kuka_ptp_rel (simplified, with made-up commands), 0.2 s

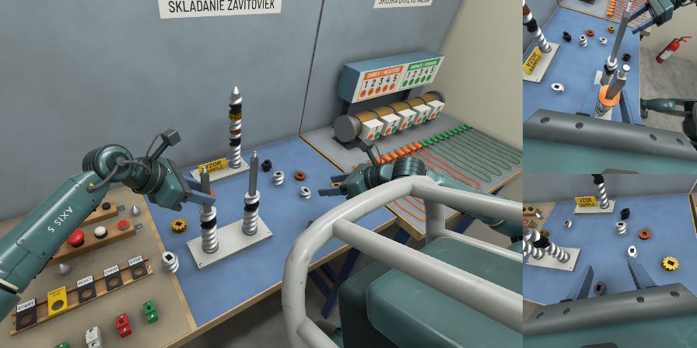R joints 139 88 -123 131 -97 55 25, 449 -292 145, 71 29 -64, 38 -93 0, 62. L joints 110 41 -92 89 -43 62 -43, 492 45 214, 2 -76 -65, -100 -4 1, 35. Torso joints 209. Base. Camera 61 175 651, 65 -41 -64, -48 -87 7

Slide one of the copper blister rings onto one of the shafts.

R: PTP_REL {A1 0.03, A2 0.03, A3 0.03, A4 0.07, A5 -0.02, A6 0.05, A7 0.04}
L: PTP_REL {A1 -2.70, A2 1.15, A3 -0.75, A4 2.48, A5 -1.68, A6 -2.77, A7 -0.95}
L: GRIP(0.3)
